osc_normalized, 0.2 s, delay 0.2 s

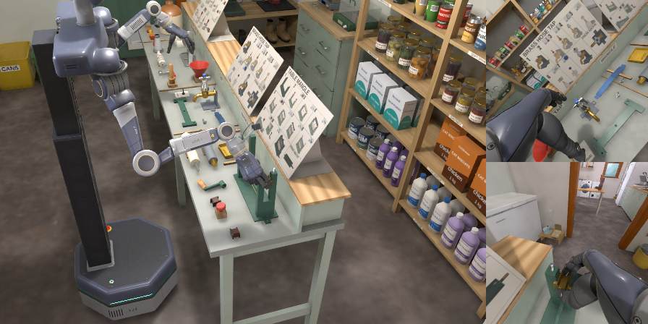R 575 -474 182, 54 1 -84, 1 -100 -1, 24, tips 15 27 124, 23 66 125, 7 66 125, -10 42 56, -22 42 51. L 431 437 319, 0 0 -100, -97 26 0, 96, tips 15 12 123, 21 -106 124, 4 -106 125, -13 -107 122, -28 -104 102. Base. Camera 102 -1661 1243, 24 76 -61, 96 -29 2

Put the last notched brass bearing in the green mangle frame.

[-0.003, 0.003, -0.125, 0.000, -0.029, -0.001, 0.81, 0.000, 0.000, 0.000, 0.000, 0.000, 0.000, 0.000, 0.000, 0.000, 0.000, 0.000, 0.000, 0.000, 0.000, 0.000, 0.000, 0.000, 0.000, 0.000, 0.000, 0.000, -1.00, 0.000, 0.000, 0.000, 0.000, 0.000, 0.000, 0.000, 0.000, 0.000, 0.000, 0.000, 0.000, 0.000, 0.000, 0.000, 0.000, 0.000, 0.000]
